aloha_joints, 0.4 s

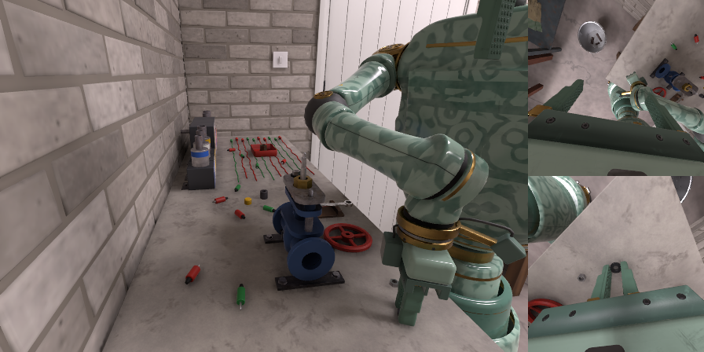R joints 82 -10 -92 72 -140 104 95, 442 118 14, 1 0 -100, 71 70 0, 18. L joints 133 39 -99 86 162 -131 95, 513 231 356, 0 0 -100, 0 -100 0, 110. Torso joints 269. Base. Camera 771 288 334, -45 -82 -35, -88 48 0
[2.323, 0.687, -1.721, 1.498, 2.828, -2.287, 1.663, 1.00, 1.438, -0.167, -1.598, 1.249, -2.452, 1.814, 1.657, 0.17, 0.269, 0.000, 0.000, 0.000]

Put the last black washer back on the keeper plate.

[2.323, 0.687, -1.721, 1.498, 2.828, -2.287, 1.663, 1.00, 1.561, -0.147, -1.578, 1.319, -2.366, 1.874, 1.498, 0.08, 0.269, 0.000, 0.000, 0.000]
